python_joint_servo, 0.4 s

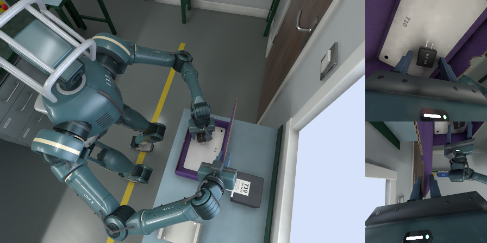R joints 75 31 -47 72 -73 77 -61, 590 -86 281, 14 84 -53, -97 2 -23, 16. L joints 64 23 -68 92 -113 93 -8, 480 54 39, 5 -13 -99, -94 -34 0, 64. Torso joints 294. Base. Camera 551 -303 1024, -16 38 -91, 96 27 -6
right.servo_j([1.302, 0.540, -0.814, 1.253, -1.280, 1.347, -1.064])
right.gripper.move(0.016)
left.servo_j([1.115, 0.409, -1.191, 1.614, -1.969, 1.620, -0.138])
left.gripper.move(0.064)
torso.move(0.294)
base.move(0.000, 0.000, 0.000)

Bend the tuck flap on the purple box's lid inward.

right.servo_j([1.194, 0.633, -0.775, 1.489, -1.383, 1.150, -1.203])
right.gripper.move(0.008)
left.servo_j([1.189, 0.482, -1.119, 1.741, -1.895, 1.693, -0.112])
